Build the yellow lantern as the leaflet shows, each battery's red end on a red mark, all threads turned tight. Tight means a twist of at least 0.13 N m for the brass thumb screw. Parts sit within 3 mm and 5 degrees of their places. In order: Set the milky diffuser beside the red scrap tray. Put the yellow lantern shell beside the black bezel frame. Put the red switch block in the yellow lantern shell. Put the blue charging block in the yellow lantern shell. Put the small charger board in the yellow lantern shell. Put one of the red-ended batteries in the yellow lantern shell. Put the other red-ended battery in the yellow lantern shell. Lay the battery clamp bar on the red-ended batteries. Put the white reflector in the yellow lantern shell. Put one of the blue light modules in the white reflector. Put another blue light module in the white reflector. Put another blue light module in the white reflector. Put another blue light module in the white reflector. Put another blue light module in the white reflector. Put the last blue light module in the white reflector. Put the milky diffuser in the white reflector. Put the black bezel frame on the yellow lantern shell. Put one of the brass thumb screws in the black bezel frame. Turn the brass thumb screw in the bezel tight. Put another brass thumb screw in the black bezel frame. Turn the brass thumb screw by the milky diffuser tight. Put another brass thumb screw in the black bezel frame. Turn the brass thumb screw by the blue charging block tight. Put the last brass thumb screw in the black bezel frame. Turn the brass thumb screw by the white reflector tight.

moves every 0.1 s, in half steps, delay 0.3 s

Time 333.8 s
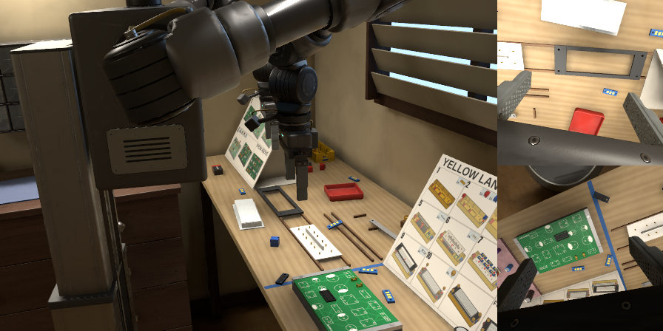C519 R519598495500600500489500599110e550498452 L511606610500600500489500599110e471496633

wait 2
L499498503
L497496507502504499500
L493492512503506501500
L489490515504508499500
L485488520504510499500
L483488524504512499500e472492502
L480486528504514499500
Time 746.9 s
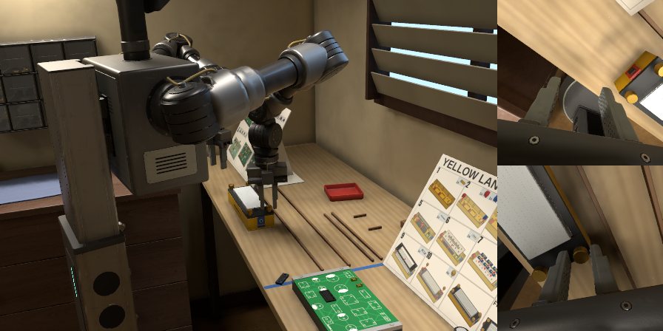C519 R506647585500600500598500522024e540537553 L467636653500600500565500424047e435543697

R500500500500366500500e502502499
R500498500500366500500
R502500499500368500500
R500500500500366500500
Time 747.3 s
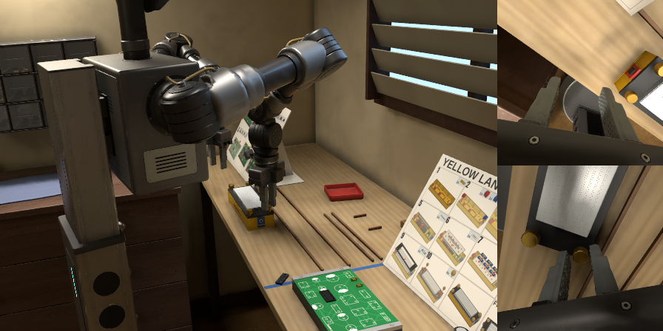C519 R506647585500600500547500588024e540536554 L467637653500600500565500424047e435543697

R499500498500392500476
R498500501500436500500
hold
R502500499
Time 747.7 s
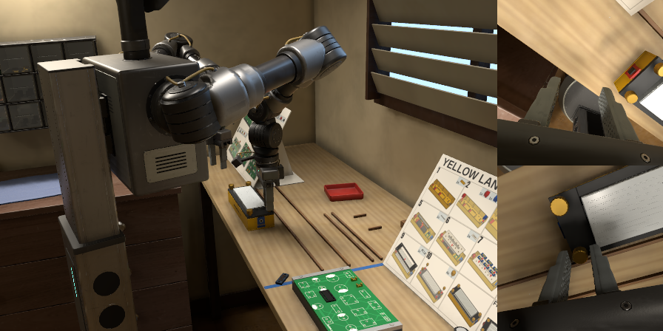C519 R506647585500600500474500597024e539535554 L467637653500600500565500424047e435543697

hold
hold
R500500500501526502500
R500500500501572502500
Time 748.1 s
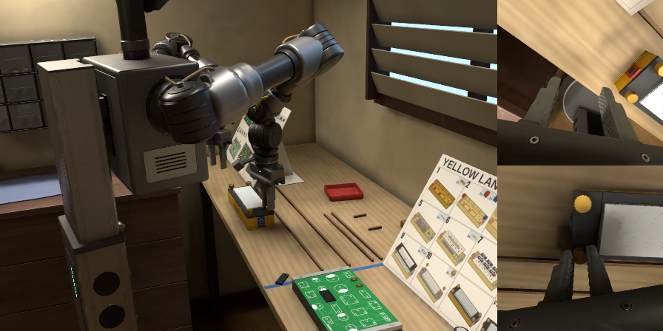C519 R506647585500600500448500586016e538534555 L467636653500600500565500424047e435543697

R500500500500612500500
R500500500500630500500e512518492
R500500500500634500500
R500500500500634500500
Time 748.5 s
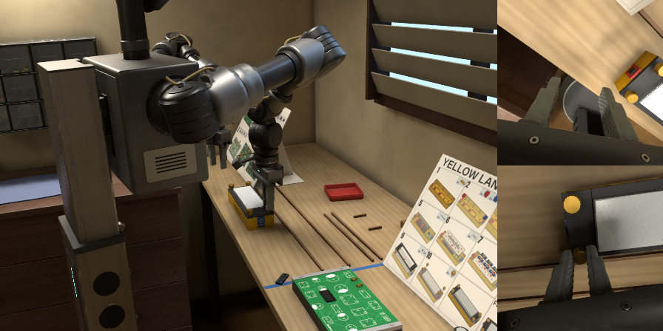C519 R506647585500600500483500599016e540536553 L467637653500600500565500424047e435543697

R500500500500634500500
R502500499500634500500
R501500497500634500500e510518490
R499500498500634500500
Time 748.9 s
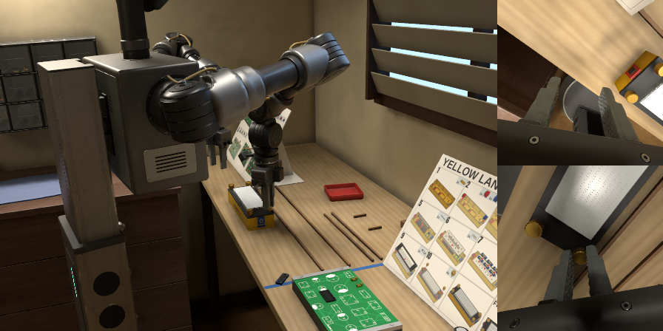C519 R506647585500600500564500577016e542540552 L467637653500600500565500424047e435542697

R499500498500634500500
R499500498500632500500
R499500498500634500500e509522492
R499500498500634500500
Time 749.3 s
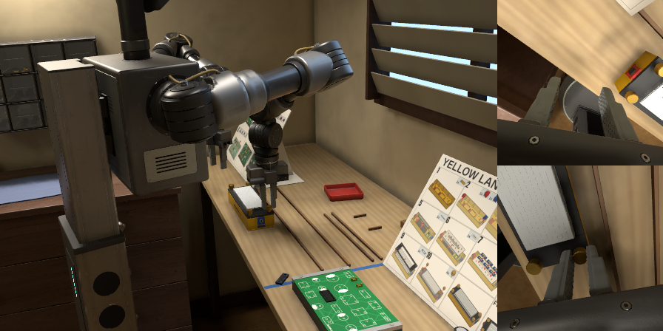C519 R506647585500600500599500512016e543543551 L467637653500600500565500424047e435543697

R499500498500634500500
R499500498501634502500e504516495
R500500500501634502500
R498500501501636502500
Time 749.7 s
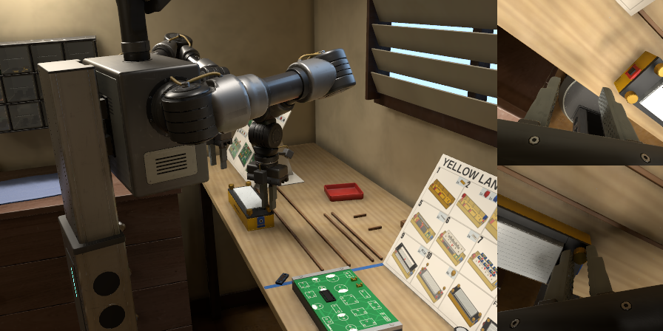C519 R506647585500600500574500433016e545547549 L467637653500600500565500424047e435543697

R498500501500636500500
R498500501500634500500e498500501
R498500501501632502500e498490501
R498500501501632502500
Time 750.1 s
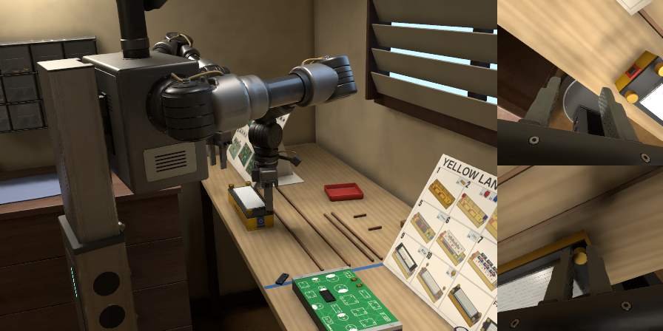C519 R506647585500600500497500400016e546551548 L467637653500600500565500424047e435542697

R499500503501632502500e502508496 Le498500501
R499500503501634502500e498496501 Le498504501
R499500503501634502500
R499500503500634500500e502506499
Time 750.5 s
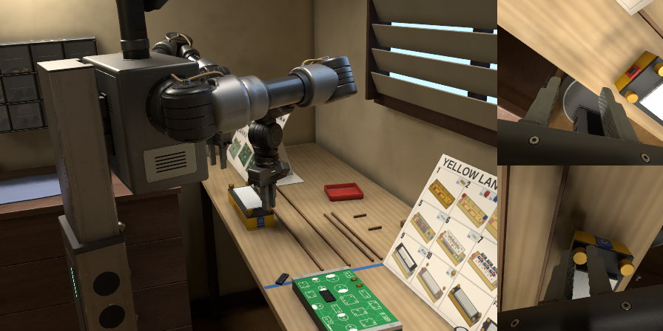C519 R506647584500600500422500437016e546551548 L467636653500600500565500424047e435542697

R499500503500608500500
R499500503500562500500
hold
hold
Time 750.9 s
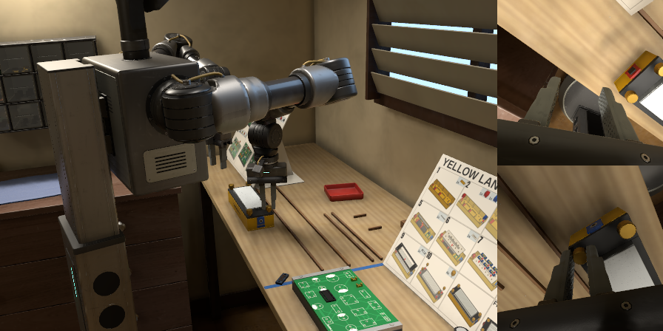C519 R506647584500600500403500525016e546553548 L467637653500600500565500424047e435543697

hold
R501500502503500501510
R501500502503500501508
hold
hold
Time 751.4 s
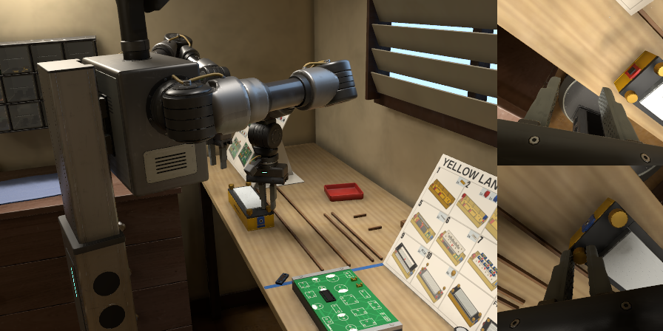C519 R506647584500600500406500534016e547553547 L467636653500600500565500424047e435543697

R500500500500474500500
R500498500499428498500
R500498500499388498500e496476508
R500500500500368500500
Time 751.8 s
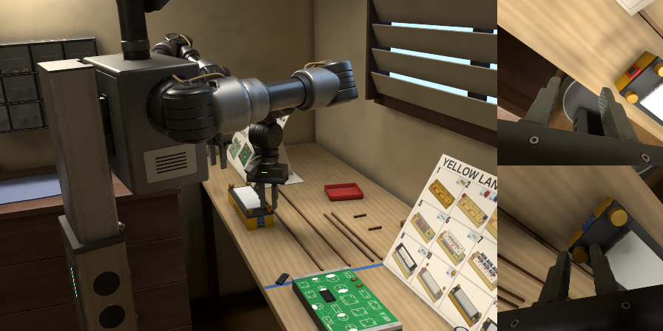C519 R506647585500600501405500531024e547553547 L467637653500600500565500424047e435543697

R500500500500366500500
R500500500500366500500e495478506
R500498500500366500500
R500498500502368499500
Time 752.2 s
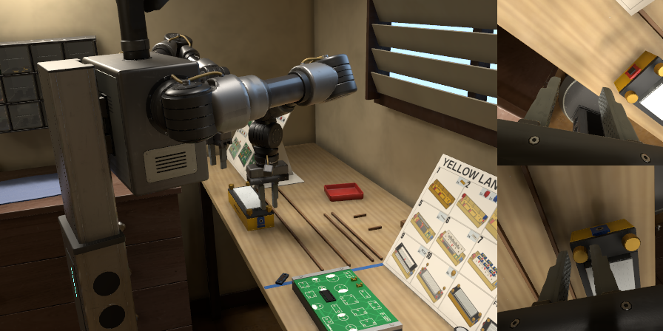C519 R506647585500600500410500456024e546550548 L467637653500600500565500424047e435543697

R497500499502368499500e491478508
R499500498501368497500
R500500500499366498500
R500500500500368500500e490478510
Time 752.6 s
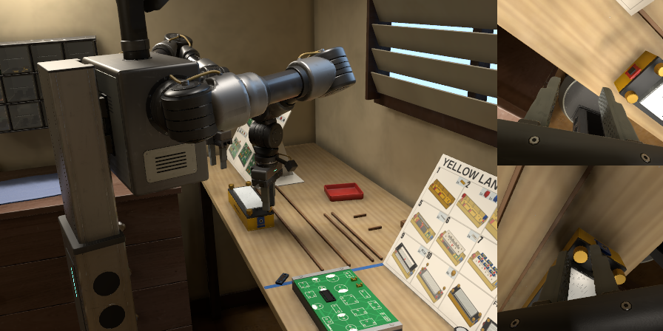C519 R506647585500600501475501403024e545546549 L467637653500600500565500424047e435543697

R502500499500368500500
R500498500500366500500
R499500498500366500500
R500498500500366500500e487476509
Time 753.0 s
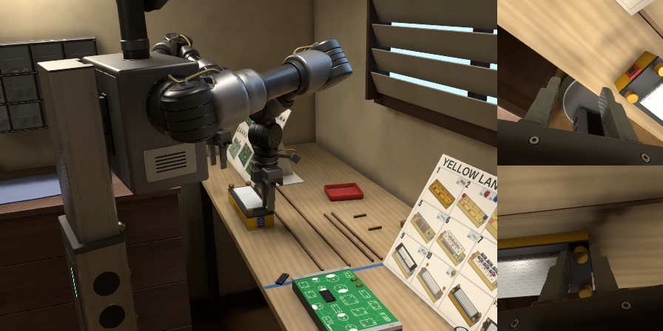C519 R506647585500600500548500412024e543542551 L467636653500600500565500424047e435543697

R500500500500368500500
R500500500502366499500
R500498500502366499500e500502500
R500500500500366500500
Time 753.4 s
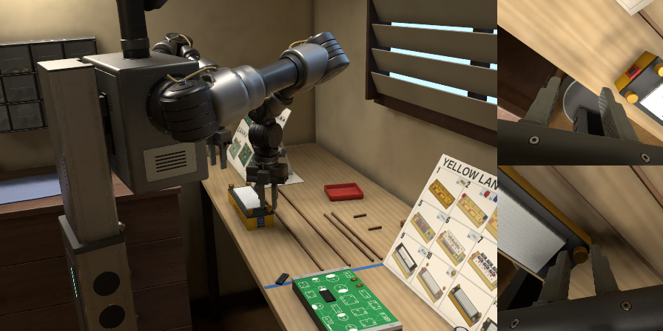C519 R506647585500600500598500479024e541538552 L467637653500600500565500424047e435543697

R500500500500368500500
R500500500500368500500e500504500
R499498498500366500500
R499500498500366500500
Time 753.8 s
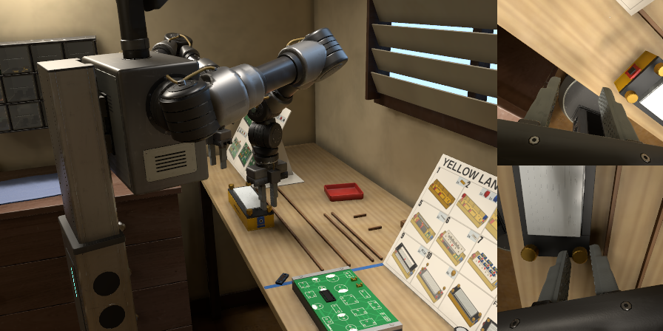C519 R506647585500600500573500569024e540536553 L467636653500600500565500424047e435543697

R500500500500366500500e498504501
R500500500502366499500
R500498500500392500476
R502500499500440500500
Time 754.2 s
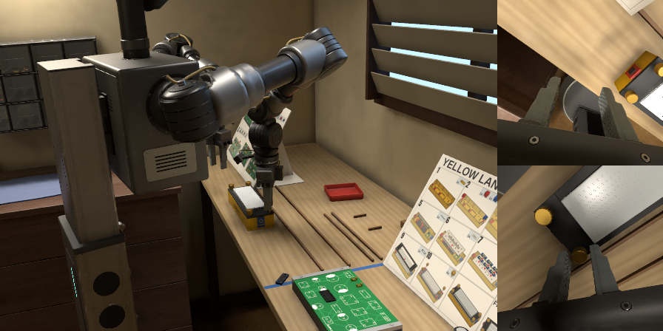C519 R506647585500600500506500600024e540536553 L467637653500600500565500424047e435543697

R500500500499478498500
R500500500
hold
hold
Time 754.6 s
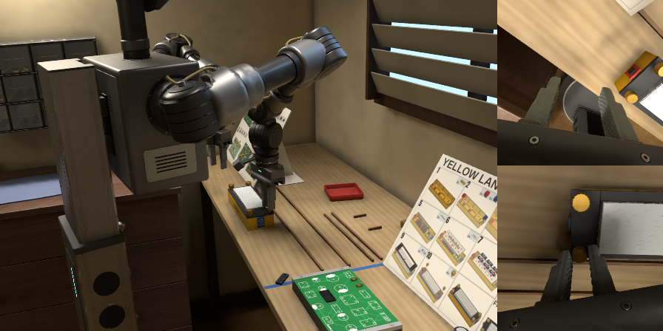C519 R506647585500600500449500586017e540536553 L467636653500600500565500424047e435543697

R500500500501528502500
R500500500501572502500
R500500500501612502500
R500500500500630500500
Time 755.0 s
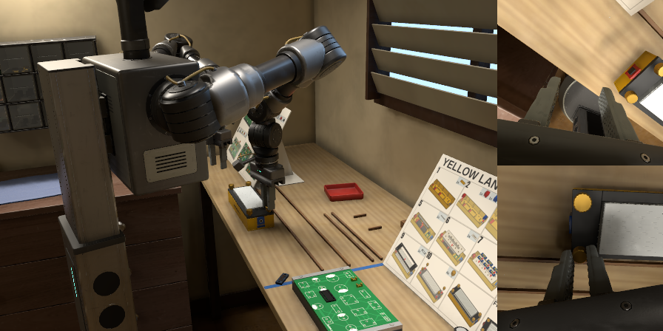C519 R506647585500600500452500588016e540536554 L467637653500600500565500424047e435543697

R500500500500634500500
R500500500501636502500e510520490
R500500500501634502500
R498500501500632500500
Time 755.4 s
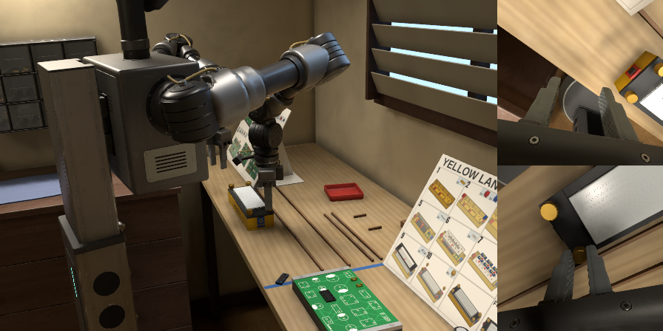C519 R506647585500600500526500597016e542540552 L467637653500600500565500424047e435543697

R498500501500634500500
R498500501500634500500
R500500500501634502500
R500500500501634502500e508518490
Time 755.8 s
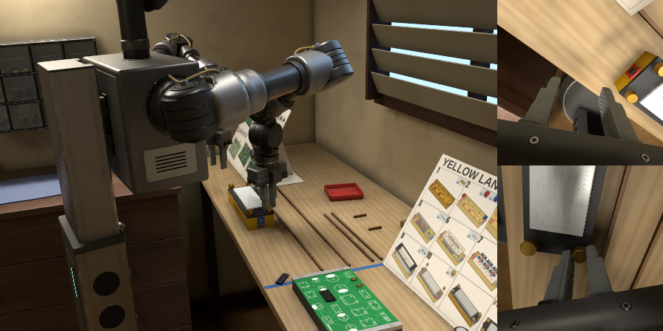C519 R506647585500600500590500543016e544544550 L467636653500600500565500424047e435543697

R500500500500634500500
R500500500500632500500
R500500500500634500500
R500500500501634502500
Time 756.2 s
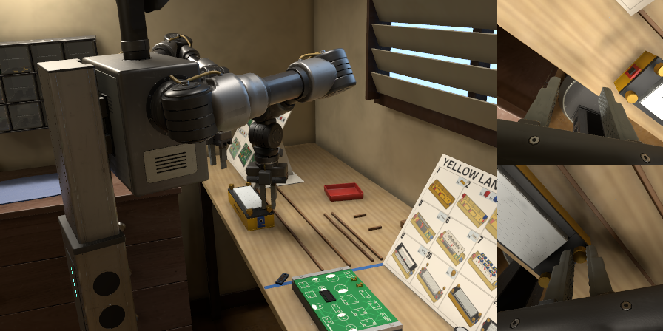C519 R506647585500600500595500469016e545547549 L467637653500600500565500424047e435543697

R500500500501632502500
R500500500501634502500e500500500
R500500500500634500500e497488502
R500500500500634500500
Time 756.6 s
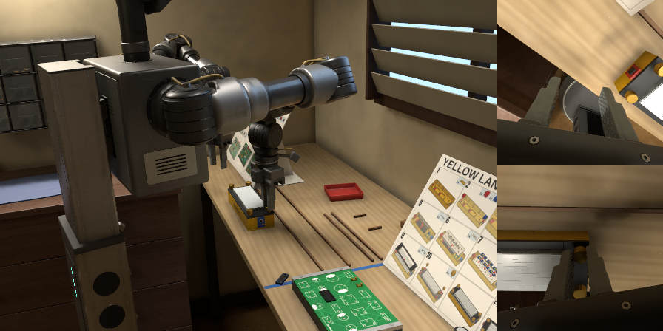C519 R506647585500600500529500404016e547552547 L467636653500600500565500424047e435543697

R497500499500632500500e503514498
R497500499501632502500e500496500 Le498500501
R497500499501634502500e498490501
R497500499501634502500
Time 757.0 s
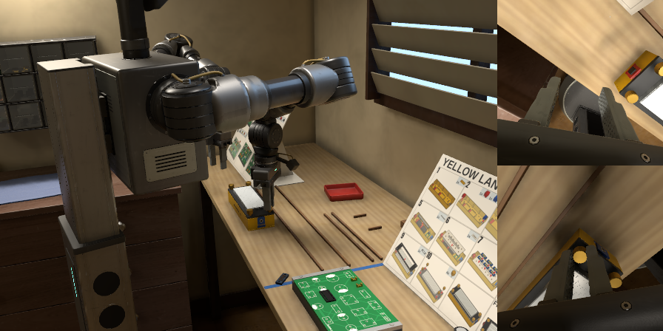C519 R507647585501600500446500416016e546552548 L467637653500600500565500424047e435543697

R497500499498634501500
R500500500501634502500e502510496 Le500500500
R500500500501610502500e498488501
R500500500501562502500 Le503494498
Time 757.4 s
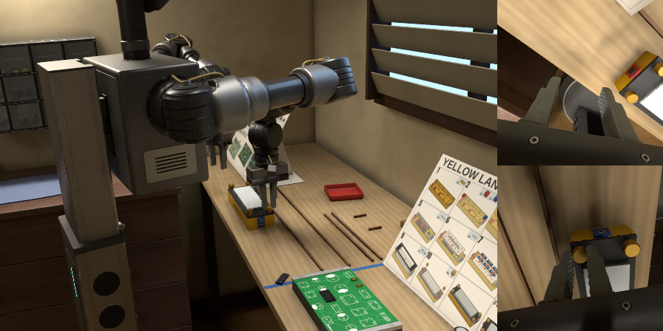C519 R506647585500600500403501475016e546551548 L467637653500600500565500424047e435543698

R500500500500522500500
hold
hold
R500500500500500500510
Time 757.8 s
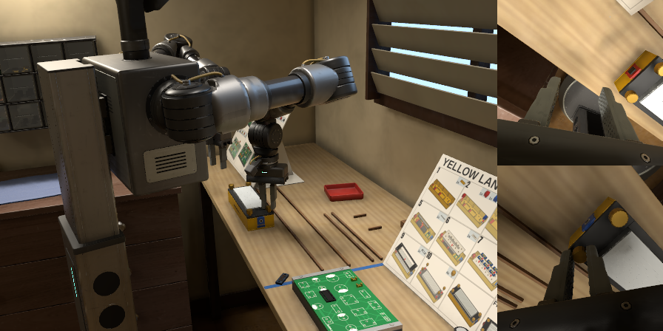C519 R506647585500600501406500534016e546551548 L467637653500600500565500424047e435543697

R500500500500500500508
hold
hold
R500500500500492500500
R500500500500454500500
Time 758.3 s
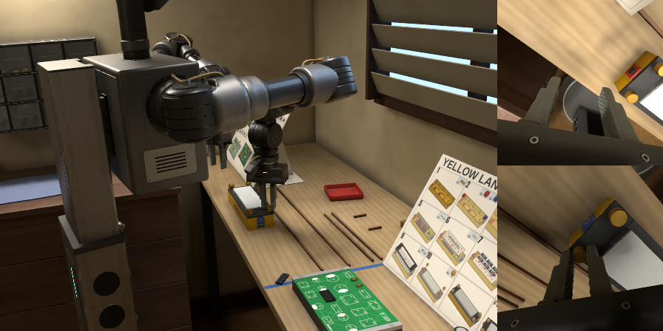C519 R506647585500600500406500534023e546551548 L467637653500600500565500424047e435543697

R500498500500412500500
R500498500500382500500e495476506
R500500500500374500500
R500500500500374500500
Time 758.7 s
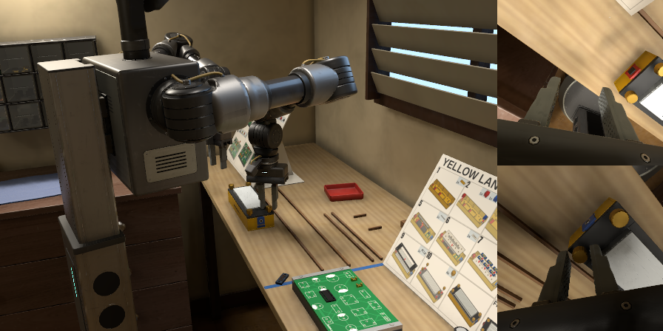C519 R506647585500600500403500526024e546551548 L467637653500600500565500424047e435542697

R500500500500372500500
R499500498502372499500e491476508
R499500498502372499500
R500498500501372497500
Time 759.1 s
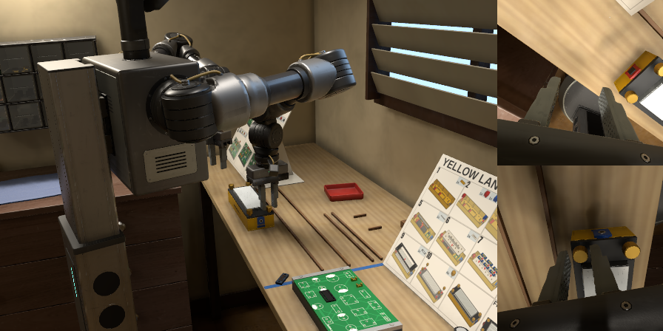C519 R506647585500600500419500442024e545547549 L467637653500600500565500424047e435542697

R500498500499372498500
R500498500500374500500e488476511
R500500500500374500500
R502500499500372500500
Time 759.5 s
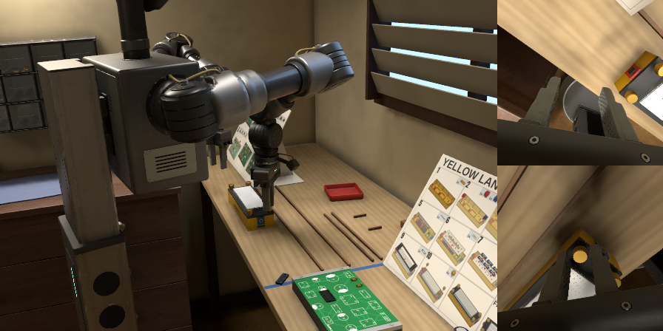C519 R506647585500600500488500401024e543542551 L467637653500600500565500424047e435542697

R502500499500372500500
R500500500500374500500e488478508
R499500498502374499500
R499500498502374499500e498496501
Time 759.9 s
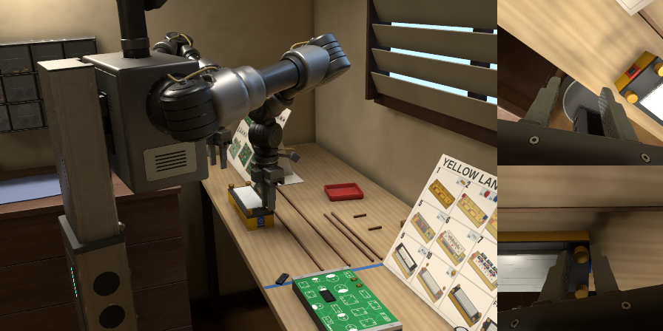C519 R506647585500600500556500417024e542539552 L467637653500600500565500424047e435542697

R499498498500372500500
R500500500500372500500
R500500500500372500500e500500500
R500500500500374500500e505504494
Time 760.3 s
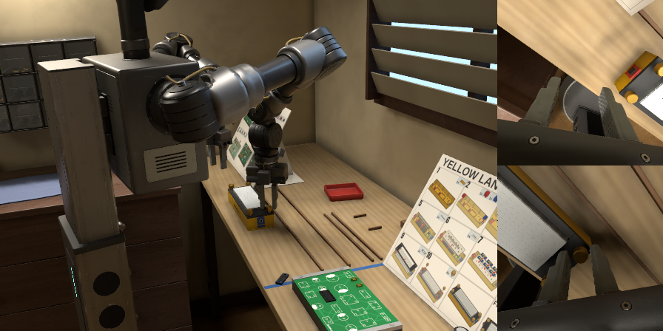C519 R506647585500600501600500494024e540537553 L467636653500600500565500424047e435542697

R500498500500374500500
R502500499500372500500e500504500
R500500500502380499476e503504498
R500500500500418500500
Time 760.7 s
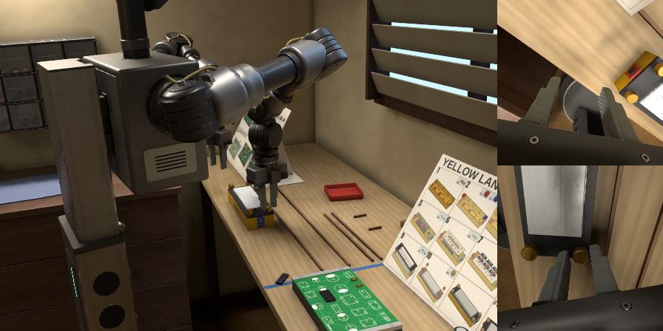C519 R506647585500600500572500569024e540536553 L467637653500600500565500424047e435543697

R499500498500462500500
hold
hold
hold
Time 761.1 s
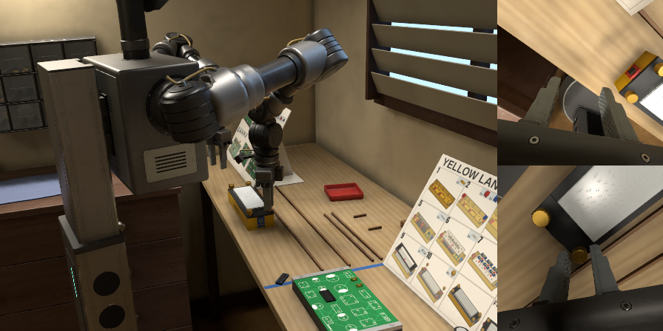C519 R506647585500600500515500599017e540537553 L467637653500600500565500424047e435543697

R500498500500508500500
R500498500500546500500
R500498500500588500500
R500500500500618500500
R500500500500626500500
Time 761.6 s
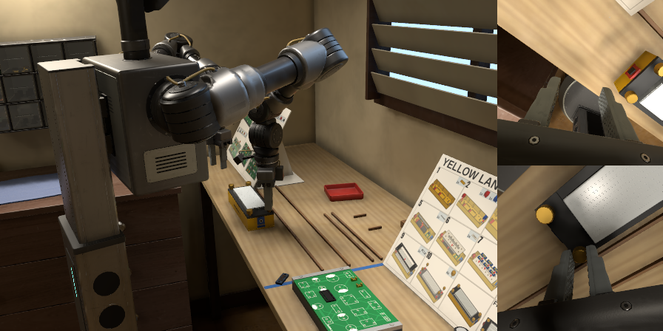C519 R506647585500600500514500599016e540537553 L467637653500600500565500424047e435543697

R500500500500628500500
R500498500500628500500
R500498500501628502500e507518493
R500498500501628502500
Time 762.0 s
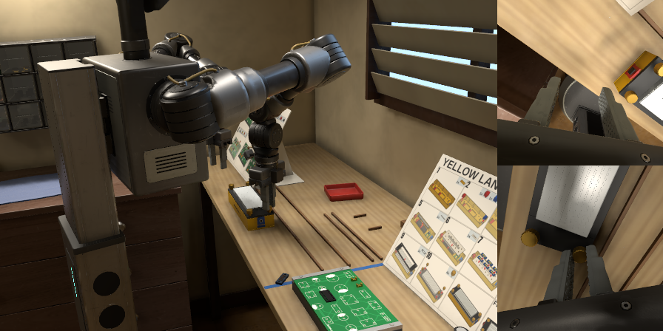C519 R506647585500600500572500570016e542541552 L467636653500600500565500424047e435543697

R500498500501628502500
R497500499498626501500
R497498499498626501500
R497498499500628500500e505514497
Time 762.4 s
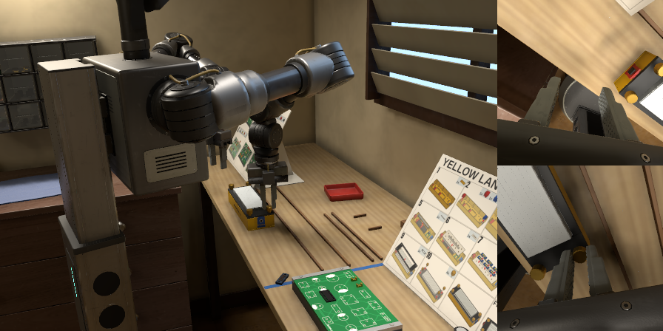C519 R507647585500600501599500485016e545545549 L467637653500600500565500424047e435542697

R500500500500628500500
R500500500500628500500
R500500500501626502500
R500498500501626502500e505518494 Le499500498
